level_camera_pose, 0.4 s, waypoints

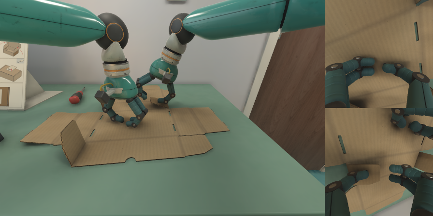R -39 190 420, -39 92 8, -91 -38 -15, 40, tips 0 -29 131, 12 28 131, -12 28 131. L -108 222 316, 1 100 -1, -96 1 29, 14, tips 0 15 125, 12 -16 127, -12 -16 127. Base. Head -7 28. Camera 220, 0 47 88, 100 0 0
R490547355461592508409462485040t500500500i500500500m500500500 L473555329501600499404501529014t500500500i500500500m500500500 B500500500 E500500

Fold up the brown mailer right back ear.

R487551355465593509407467485042t500499500m500500501 L472559329500600499404500529023t500505504i500497504m500497504
